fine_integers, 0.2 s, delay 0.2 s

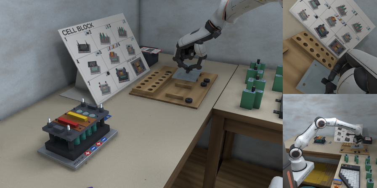R 606 -499 66, 2 -13 -99, 99 14 1, 0, tips 24 53 155, 26 80 157, 9 64 89, -15 60 80, -31 60 72. Base. Camera 173 497 469, 51 -74 -44, -83 -56 0
60609,-49880,6615,19890,22974,-1206,0,2416,5266,15493,2575,7994,15710,915,6359,8925,-1458,6023,8017,-3143,5960,7237,0,0,0

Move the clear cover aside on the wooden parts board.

59091,-40259,6091,19982,22954,-1218,0,2526,5985,15132,2689,7345,15355,912,6317,8997,-1483,6042,8004,-3076,5923,7270,1,-3,0
